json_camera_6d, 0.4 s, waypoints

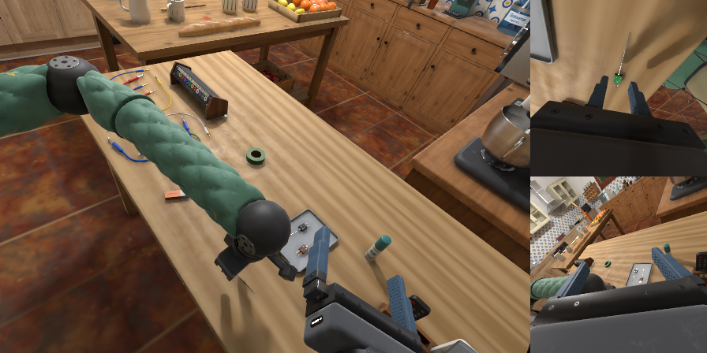R 120 110 347, 24 -53 81, 82 56 12, 110. L -66 191 597, -30 53 79, -68 46 -57, 36. Camera 622, 16 -66 -73
{"right": {"position": [0.120, 0.110, 0.347], "rotation": [0.515, -0.637, -0.574, 0.821, 0.558, 0.119], "gripper": 0.110}, "left": {"position": [-0.066, 0.191, 0.597], "rotation": [0.667, 0.712, -0.220, -0.682, 0.463, -0.566], "gripper": 0.036}}

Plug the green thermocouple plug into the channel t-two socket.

{"right": {"position": [0.121, 0.110, 0.346], "rotation": [0.514, -0.637, -0.574, 0.822, 0.557, 0.118], "gripper": 0.110}, "left": {"position": [-0.068, 0.196, 0.604], "rotation": [0.665, 0.713, -0.222, -0.685, 0.462, -0.563], "gripper": 0.036}}
